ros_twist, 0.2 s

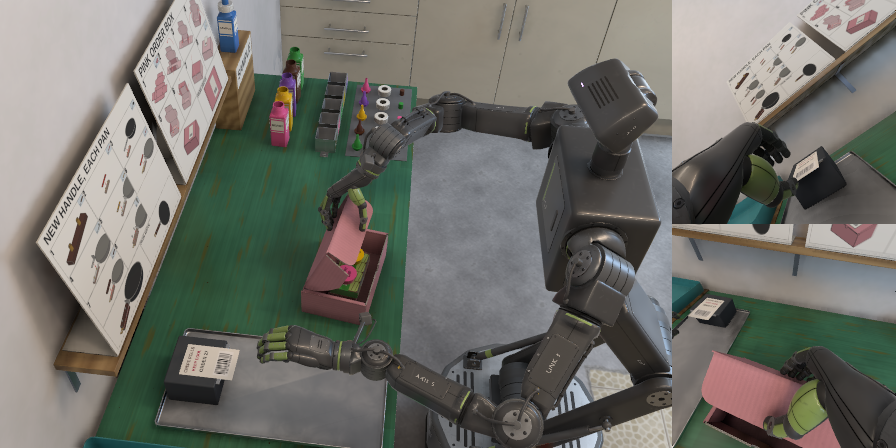R 546 -6 989, -13 48 -87, 97 -13 -21, 64, tips 16 5 124, 21 83 125, 4 87 125, -12 89 121, -27 87 109. L 662 320 931, 79 -1 -62, -62 2 -79, 30, tips 15 -24 124, 21 -69 125, 4 -69 125, -12 -70 122, -27 -72 109. Base. Camera 452 1118 2160, 7 -69 -72, -99 -12 2

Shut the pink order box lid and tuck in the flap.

right_twist: {linear: {x: -0.004, y: 0.002, z: -0.003}, angular: {x: 0.00, y: -0.04, z: -0.01}}
right_gripper: {position: 0.048}
right_thumb: {thumb_x: 0.000, thumb_y: 0.000, thumb_z: 0.000}
right_index: {index_x: 0.000, index_y: -0.006, index_z: 0.000}
right_middle: {middle_x: 0.001, middle_y: -0.005, middle_z: 0.000}
right_ring: {ring_x: 0.004, ring_y: -0.007, ring_z: -0.001}
right_little: {little_x: 0.000, little_y: 0.000, little_z: 0.000}
left_twist: {linear: {x: 0.000, y: 0.000, z: 0.000}, angular: {x: 0.00, y: 0.00, z: 0.00}}
left_gripper: {position: 0.029}
left_thumb: {thumb_x: 0.000, thumb_y: 0.000, thumb_z: 0.000}
left_index: {index_x: 0.000, index_y: 0.000, index_z: 0.000}
left_middle: {middle_x: 0.000, middle_y: 0.000, middle_z: 0.000}
left_ring: {ring_x: 0.000, ring_y: 0.000, ring_z: 0.000}
left_little: {little_x: 0.000, little_y: 0.000, little_z: 0.000}
cmd_vel: {linear: {x: 0.000, y: 0.000}, angular: {z: 0.00}}
